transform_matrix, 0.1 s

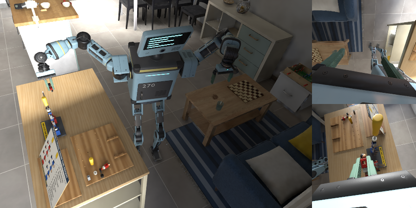R 56 -719 362, 53 14 -84, 25 -97 0, 17. L 334 367 513, 0 0 -100, 0 -100 0, 110. Base. Camera 1307 -389 1403, -67 23 -71, 25 97 8
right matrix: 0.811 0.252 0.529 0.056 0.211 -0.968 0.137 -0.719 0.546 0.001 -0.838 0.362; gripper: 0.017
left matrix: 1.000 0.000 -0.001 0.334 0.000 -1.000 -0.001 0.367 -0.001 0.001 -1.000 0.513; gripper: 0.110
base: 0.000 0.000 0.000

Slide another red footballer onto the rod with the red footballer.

right matrix: 0.814 0.253 0.524 0.032 0.213 -0.968 0.136 -0.741 0.541 0.000 -0.841 0.375; gripper: 0.000
left matrix: 1.000 0.000 -0.002 0.334 0.000 -1.000 0.000 0.367 -0.002 0.000 -1.000 0.513
